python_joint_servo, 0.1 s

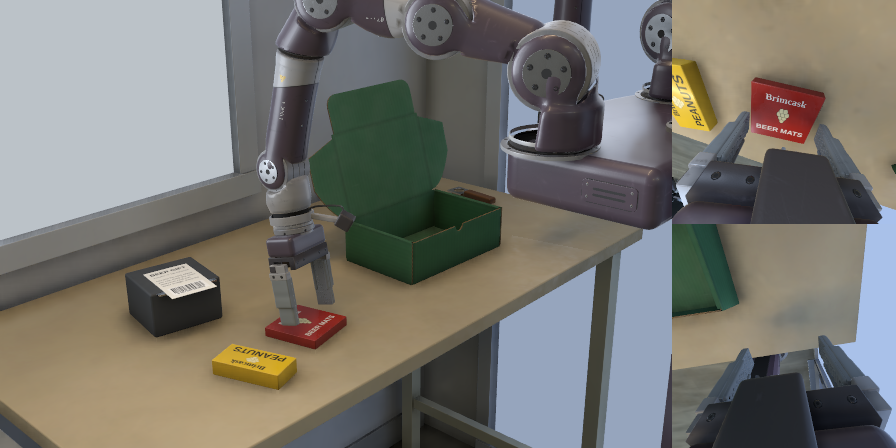R joints 12 13 45 120 22 1 -34, 297 -239 928, 2 0 -100, 0 -100 0, 94. L joints 22 70 -3 100 -15 24 7, 385 342 820, -22 3 -97, 23 -97 -8, 94. Torso joints 789. Base. Camera -543 1196 1426, 67 -66 -35, -71 -70 -3
right.servo_j([0.216, 0.234, 0.778, 2.091, 0.378, 0.015, -0.598])
right.gripper.move(0.094)
left.servo_j([0.376, 1.220, -0.046, 1.753, -0.264, 0.425, 0.123])
left.gripper.move(0.094)
torso.move(0.789)
base.move(0.000, 0.000, 0.000)

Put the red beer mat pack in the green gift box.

right.servo_j([0.216, 0.233, 0.780, 2.091, 0.378, 0.015, -0.599])
left.servo_j([0.381, 1.244, -0.040, 1.733, -0.276, 0.416, 0.126])
